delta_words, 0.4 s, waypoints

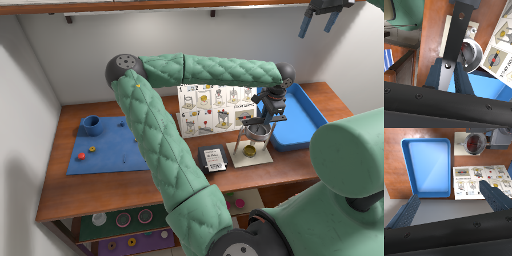R 454 405 830, 0 100 0, -91 0 -41, 110. L 319 692 668, 0 100 0, -20 0 98, 23. Base. Camera 1004, 3 75 66, 100 -4 0

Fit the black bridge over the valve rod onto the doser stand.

R right 1 away 1 tipaway 0 L right 9 down 38 away 54 tipaway 0 close 23 B500500500
